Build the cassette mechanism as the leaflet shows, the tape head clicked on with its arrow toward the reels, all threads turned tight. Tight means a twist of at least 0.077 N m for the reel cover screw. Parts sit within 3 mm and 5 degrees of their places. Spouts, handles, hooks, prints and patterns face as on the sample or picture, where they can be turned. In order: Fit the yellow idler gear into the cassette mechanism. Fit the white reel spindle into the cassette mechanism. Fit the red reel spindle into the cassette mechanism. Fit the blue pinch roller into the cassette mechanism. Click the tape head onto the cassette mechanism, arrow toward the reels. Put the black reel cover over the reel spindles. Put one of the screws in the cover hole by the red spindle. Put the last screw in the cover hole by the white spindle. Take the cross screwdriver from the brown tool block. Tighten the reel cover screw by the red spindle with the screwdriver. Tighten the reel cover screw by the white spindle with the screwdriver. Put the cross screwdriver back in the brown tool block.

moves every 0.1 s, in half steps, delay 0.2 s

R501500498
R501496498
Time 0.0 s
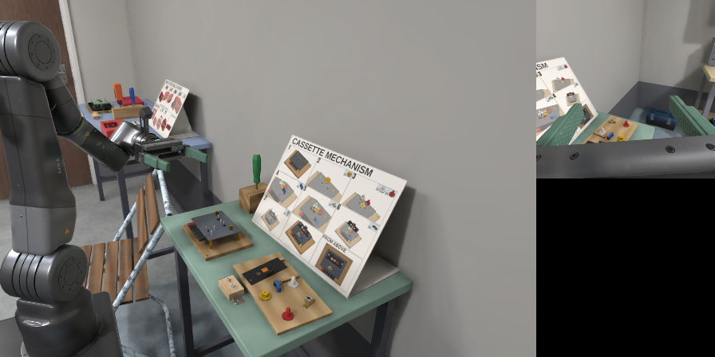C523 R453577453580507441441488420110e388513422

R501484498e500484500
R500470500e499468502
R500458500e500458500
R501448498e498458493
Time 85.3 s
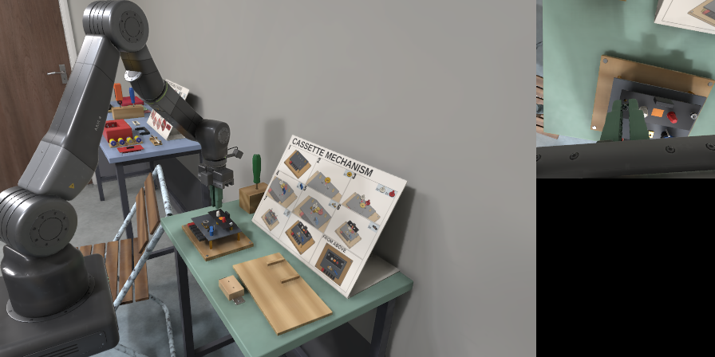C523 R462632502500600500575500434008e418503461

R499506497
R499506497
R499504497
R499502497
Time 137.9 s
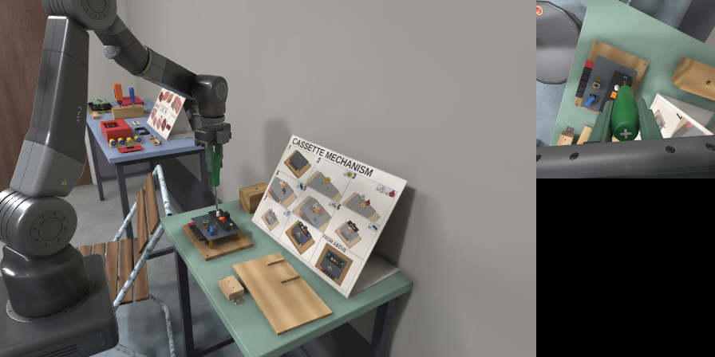C523 R462601502501600501569499573027e408492445

R501504498500610500500
R501504498500570500500
R501504498500528500500
hold
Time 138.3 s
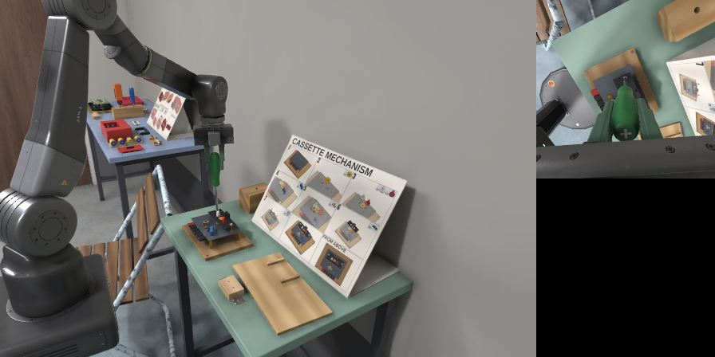C523 R462601502501600500599499511027e408492445

hold
R501484498501502498500
R504460501501496498500
R518426520501468498500
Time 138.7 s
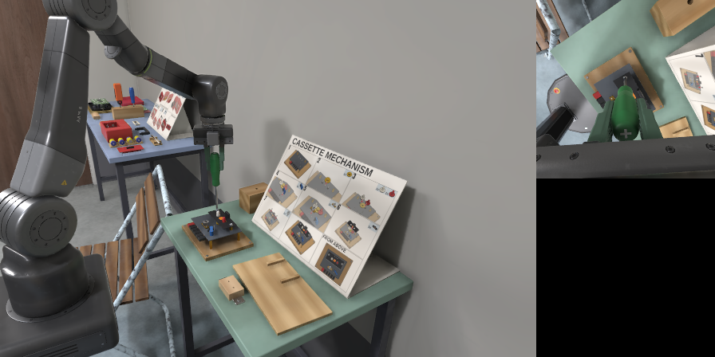C523 R462601502501600500600499509027e408492445

R531418536500434500500
R545452554500410500500
R552484564500396500500
R555504567500390500500
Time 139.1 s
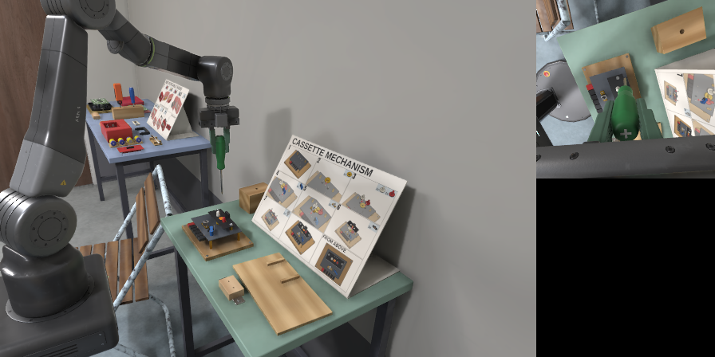C523 R468587510501600501587498549027e410493446

R555510567500388500500
R553514566501388498500
R553514566501388498500
R552516564501390498500
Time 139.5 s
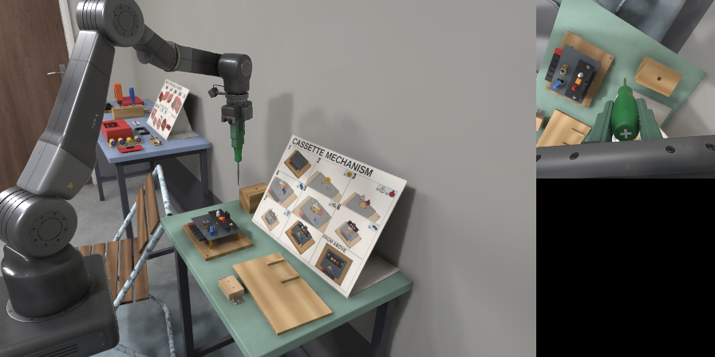C523 R480589525501600501522499597027e419503460

R550518559500398500500
R537522543500422500500
R522522526502450501500
R507512509503476499500
